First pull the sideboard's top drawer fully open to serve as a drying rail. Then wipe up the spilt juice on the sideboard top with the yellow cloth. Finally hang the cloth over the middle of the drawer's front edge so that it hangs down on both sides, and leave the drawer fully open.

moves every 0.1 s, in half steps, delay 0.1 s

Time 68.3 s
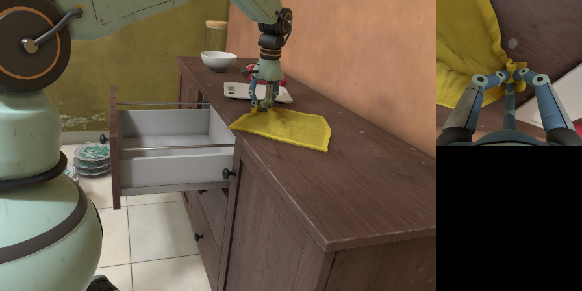C526 R541582496502600502491499600005t500492646i509508646m490507646e490493428

R496506523
R498506513
hold
hold
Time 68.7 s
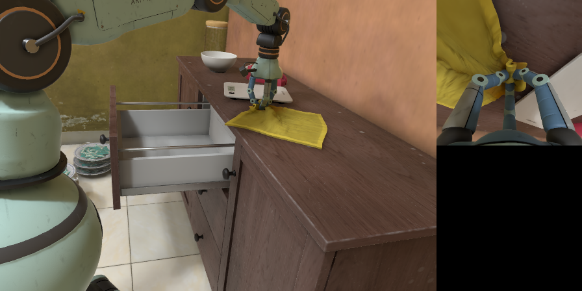C526 R540582500502600502491498600005t500492646i509508646m490507646e489499431

hold
R492494503
R481482505
R463460511500498502500
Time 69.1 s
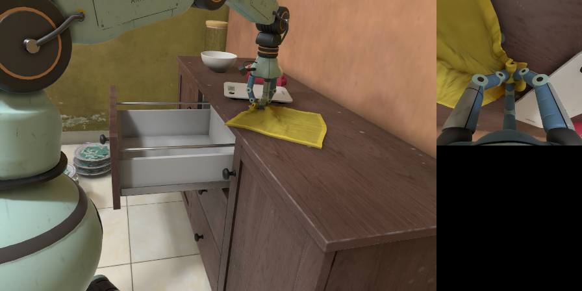C526 R539581501502600502491498600005t500493646i509508646m490507646e489498431

R448438513
R437426511498500502500
R431422510
R426420509498500502500
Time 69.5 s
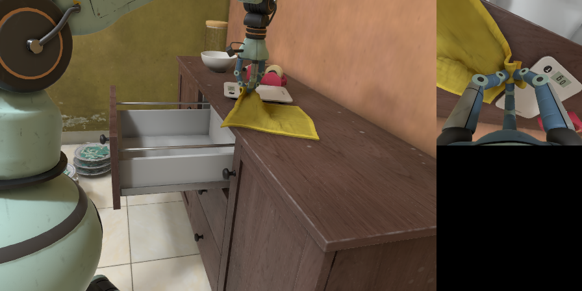C526 R527567503501600502490499599005t500493646i509508646m490507646e483486430

R426426507498496502500
R430432504498482500500
R433436500498470500500
R435440497498464500500
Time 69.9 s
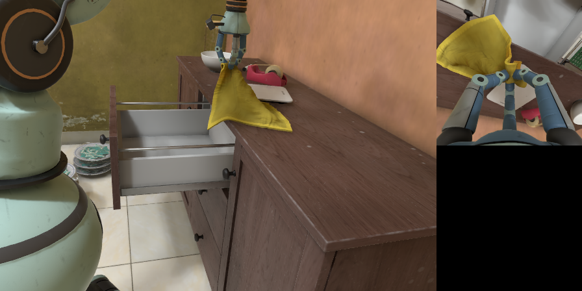C526 R511551505500600501481499598005t500493646i509508646m490507646e474472428

R432442496500462500500
R430444496500462502500
R430446494500464502500
R432452492498464500500
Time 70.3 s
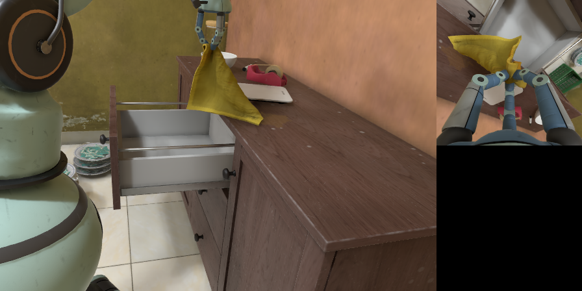C526 R496538504500600501454499589005t500493646i509508646m490507646e466461424

R432460492498464500500
R432474496500464500500
R431486498500468500500
R427504499500480502500
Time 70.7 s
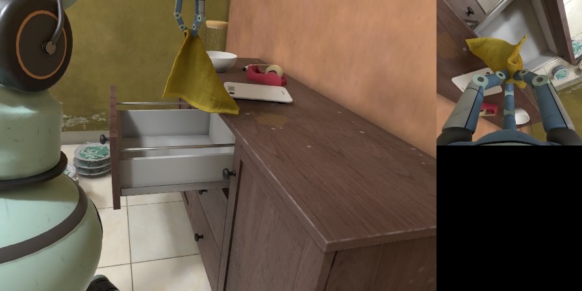C526 R481531503500600501432500573005t500493646i508509646m489506646e459453420

R421520500
R423536501
R427548503
R429556502
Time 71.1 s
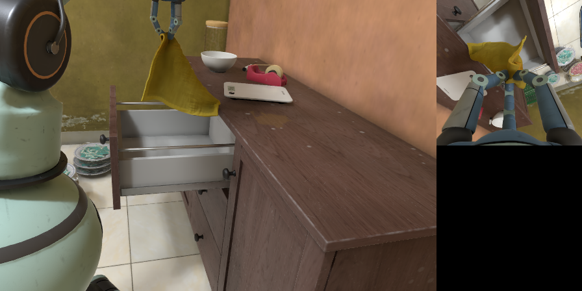C526 R464536503500600501428499569005t500493646i508509646m489506646e453450419

R431556502
R433552498500500500500
R432548494
R431544490
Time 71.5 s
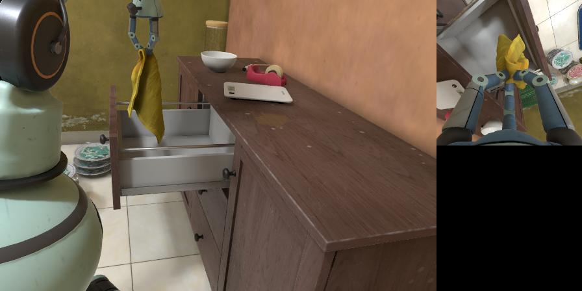C526 R449548502500600501428500569005t500493646i508509646m489506646e448452421

R433540488
R432536484
R431534480
R431532480
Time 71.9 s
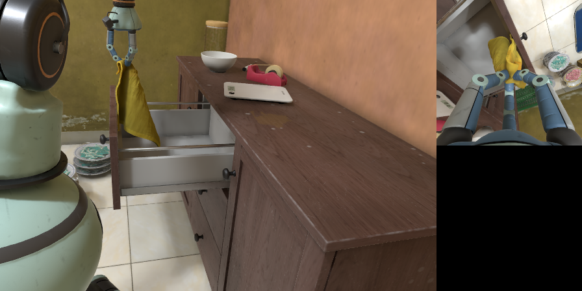C526 R434557499500600501428500569005t500493646i508509646m489506646e442452423

R432534482
R436536483
R442538482m534481470
R448542483
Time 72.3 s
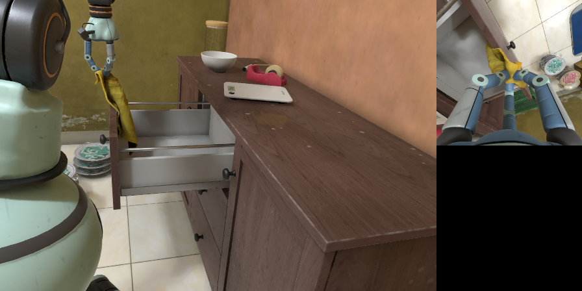C526 R419565495500600501428500569005t500493646i508509646m489506646e436453424

R451542486
R453546488
R457548489
R466548490
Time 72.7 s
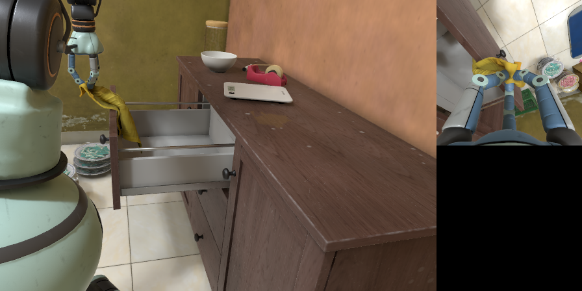C526 R408575492500600501428499569005t500493646i508509646m489506646e430456427

R476548492
R485548495
R491550497
R498548500
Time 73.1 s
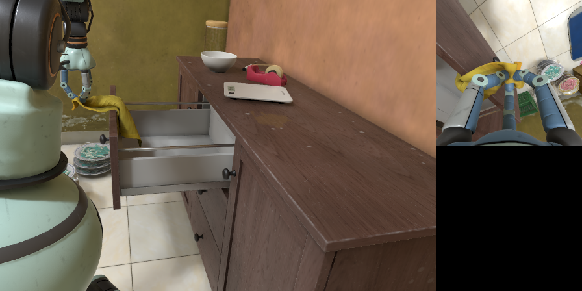C526 R403585491500600501428499569005t500493646i508509646m489506646e427461431

R502548500
R502548500
R500548502
R500548502
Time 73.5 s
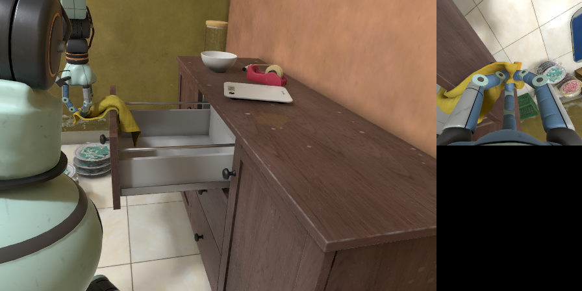C526 R404596491500600501428499569005t500493646i508509646m490506646e426468435

R500548500
R500538502500500500500
R502530500
R502516500
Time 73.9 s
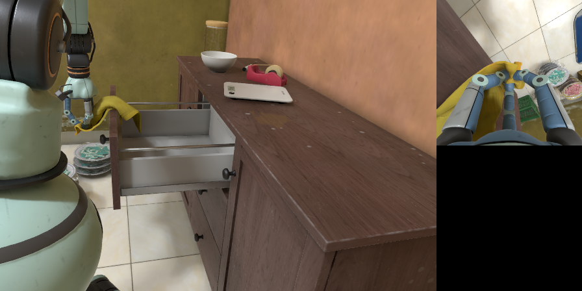C526 R404606491500600500428500569005t500493646i508509646m490506646e425475439

hold
R500500500
hold
hold
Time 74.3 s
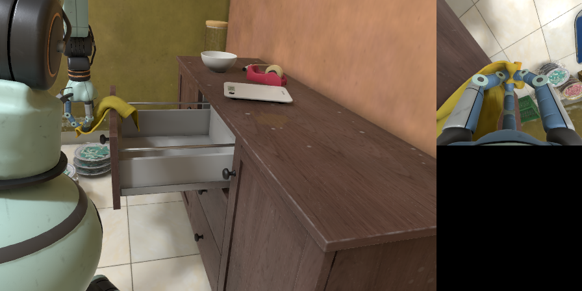C526 R404607491500600500428499569005t500493646i508509646m490506646e424476440

hold
hold
hold
hold
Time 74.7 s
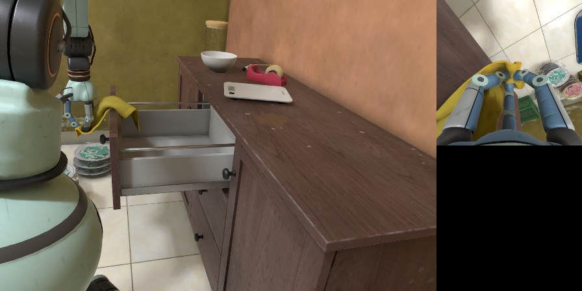C526 R404607491500600500428499569005t500493646i508509646m490506646e424476440

hold
Rt500528481i469478471m533481471
Rt500514490i481485484m521488484
Rt500488499i506499497m496502497
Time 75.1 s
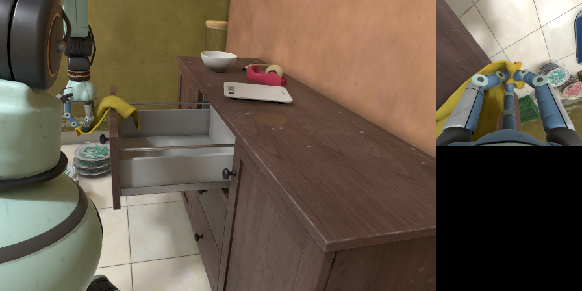C526 R404607491500600500428499569005t500493646i508509646m490506646e424476440

Rt500472500i523509500m480512500
Rt500472501i526512501m478515501
Rt500480501
Rt500493500i508504501m492505501
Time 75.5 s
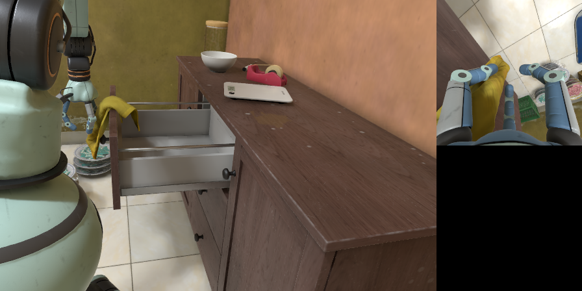C526 R404607491500600500428499569051t500466646i528516646m472516646e424476440

Rt500499500m498501500
R498498500t500501500i499500500
R489494498
R479488494
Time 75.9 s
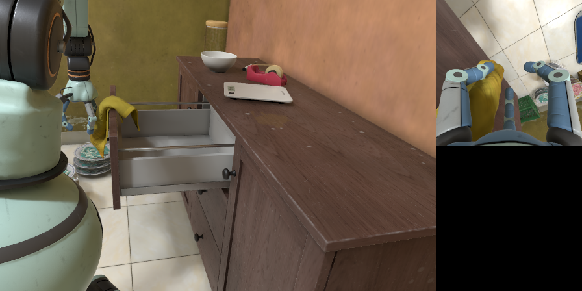C526 R403607491500600500428499569059t500462647i533519647m468519646e424476440

R464474490
R455456486
R459434487
R468416491
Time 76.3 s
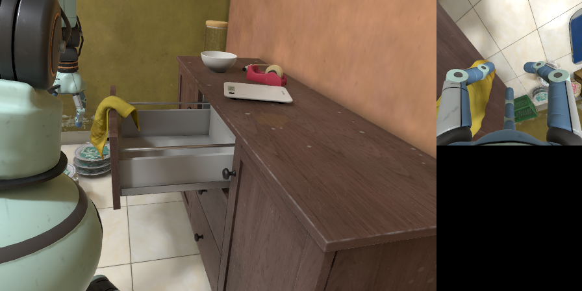C526 R395599488500600501428499569059t500463647i532519646m468519646e421472437

R479408494
R485406495
R487416494
R489428498
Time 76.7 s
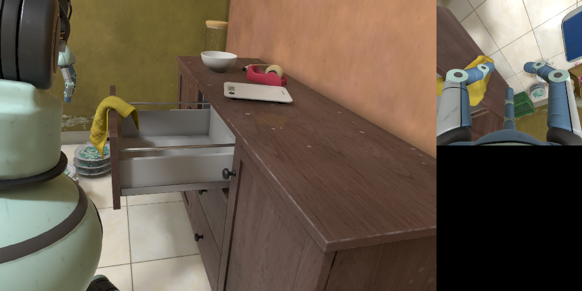C526 R391579487500600501428499569059t500463647i532519646m468519646e421460429

R494452499
R496474499
R498488500
hold
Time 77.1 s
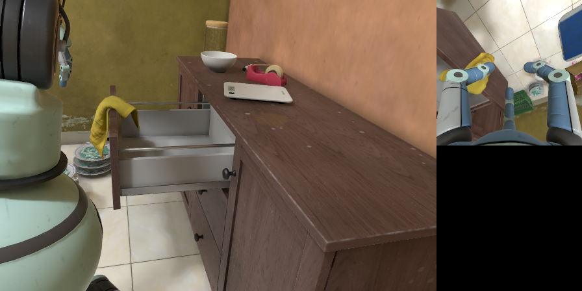C526 R389570487500600501428499569059t500463647i532519646m468519646e421455424

hold
hold
hold
hold
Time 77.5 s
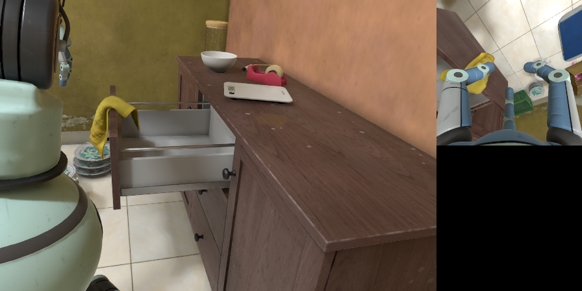C526 R389570487500600501428499569059t500463647i532519646m468519646e421454424

hold
hold
hold
hold
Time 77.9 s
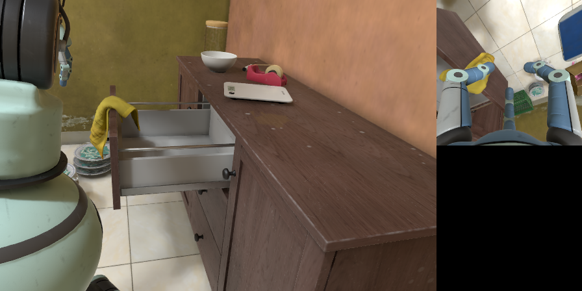C526 R389570487500600501428499569059t500463647i532519646m468519646e421454424

hold
hold
hold
hold
